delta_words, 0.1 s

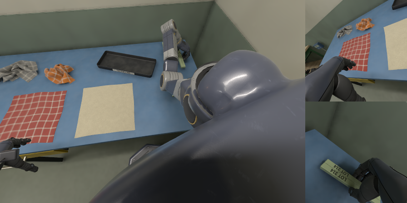R 195 563 655, 0 100 1, 99 0 15, 22, tips 15 26 124, 22 63 126, 5 63 125, -12 63 121, -28 60 109. L -439 453 24, 0 100 0, 64 0 -77, 96, tips 15 12 123, 21 -106 124, 4 -106 125, -13 -107 122, -28 -104 102. Base. Head -40 62. Camera 1452, 0 88 47, 100 0 0

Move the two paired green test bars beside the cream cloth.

R left 3 up 11 near 3 tipaway 0 close 15t502527491i499484495m499493497r500496499l500500500 L right 0 tipaway 0 B500500500
